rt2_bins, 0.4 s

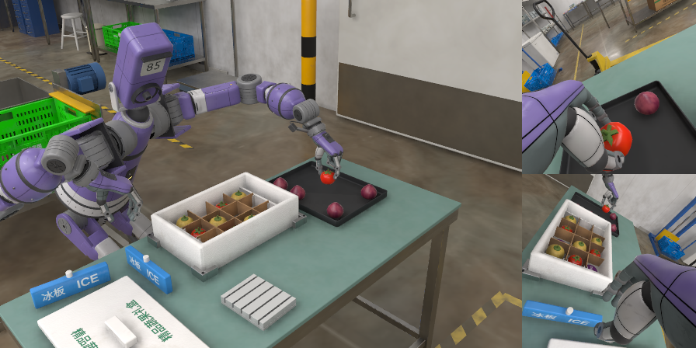R 359 -391 233, 0 1 -100, 62 78 0, 32, tips 15 23 124, 21 70 126, 4 70 126, -13 70 122. L 666 260 97, 1 -10 -99, -98 19 -3, 24, tips 15 -20 124, 15 -74 125, 6 -45 63, -10 -42 56. Base. Camera 1194 -1212 905, -42 79 -46, 89 45 -4

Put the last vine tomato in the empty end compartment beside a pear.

0 128 128 128 128 128 128 169 128 128 128 128 128 128 128 128 128 128 128 128 85 77 154 128 127 173 230 128 128 128 128 128 128 128 128 128 128 128 128 128 128 128
